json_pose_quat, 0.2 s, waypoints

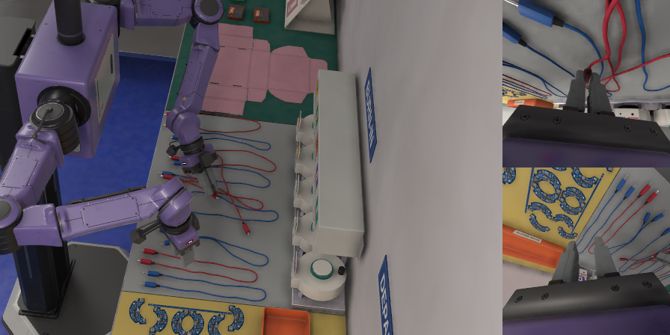R 390 -415 1033, 13 11 -98, -64 76 0, 27. L 418 -18 843, 45 -36 -82, 62 78 0, 11. Base. Camera 500 -1442 2329, 1 72 -70, 99 7 9
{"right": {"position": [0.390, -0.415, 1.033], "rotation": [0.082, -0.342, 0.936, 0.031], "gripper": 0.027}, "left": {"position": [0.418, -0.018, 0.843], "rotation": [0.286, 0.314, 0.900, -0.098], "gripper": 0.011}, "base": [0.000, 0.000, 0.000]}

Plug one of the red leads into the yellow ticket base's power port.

{"right": {"rotation": [0.082, -0.341, 0.936, 0.032]}, "left": {"position": [0.432, -0.003, 0.879], "rotation": [0.281, 0.315, 0.901, -0.098], "gripper": 0.000}, "base": [0.000, 0.000, -0.001]}
